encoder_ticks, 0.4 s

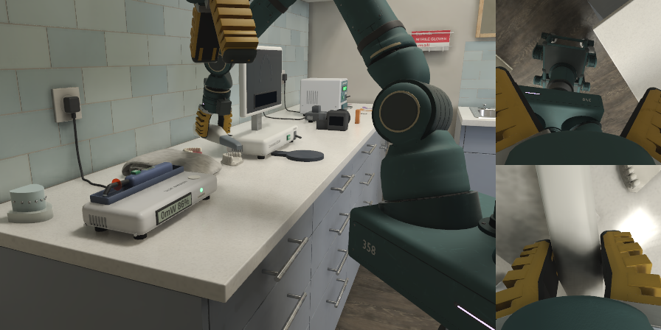R joints 63 10 8 107 -36 35 -129, 305 -640 123, 4 -30 -95, -99 -15 0, 38. L joints -40 25 -3 91 -15 76 42, 463 -40 305, 0 0 -100, 0 -100 0, 87. Torso joints 123. Camera 603 415 308, -34 -91 -25, -94 35 -1
2762,2163,2142,3267,1635,2442,576,38,1597,2334,2011,3085,1877,2917,2523,87,123

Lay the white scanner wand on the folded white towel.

2776,2282,2204,3093,1681,2475,348,26,1597,2334,2011,3085,1877,2917,2523,87,124
